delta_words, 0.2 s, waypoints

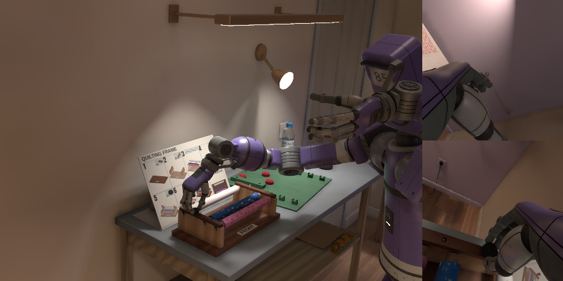R -21 684 1395, 1 100 0, -82 1 -57, 19, tips 13 32 124, 24 66 125, 7 65 125, -10 40 63. L 223 216 915, -98 0 20, 19 -28 94, 96, tips 15 12 123, 21 -106 124, 4 -106 125, -13 -107 122. Base. Camera 805, 1 30 95, 100 -4 0

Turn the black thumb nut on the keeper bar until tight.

R near 1 cw 25 close 15t505511497i499493498m499492497r500500497 L near 1 B500500500
